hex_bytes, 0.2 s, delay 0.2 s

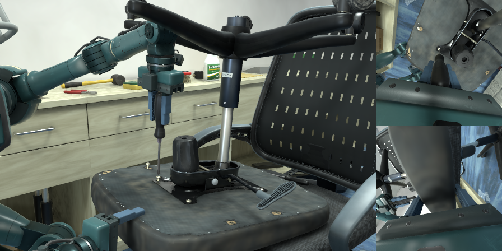R -109 379 686, 60 9 79, -8 100 -5, 73. L -72 179 881, -5 99 12, 75 12 -65, 30. Camera 988, 0 22 98, 100 1 0

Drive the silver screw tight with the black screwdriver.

8008008008008008006E68028098007FA8162A8FFC
